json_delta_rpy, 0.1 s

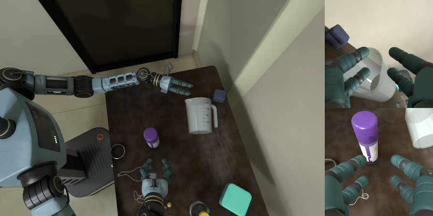R 439 -340 189, 39 66 -64, 87 -50 1, 35, tips 19 -26 131, 19 25 131, -19 26 131, -19 -25 131. L 724 -106 125, 65 -76 3, -41 -31 86, 27, tips 19 22 131, 19 -22 131, -19 -22 131, -19 22 131. Camera 455 -403 922, 14 32 -94, 88 -48 -3

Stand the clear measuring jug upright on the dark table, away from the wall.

{}
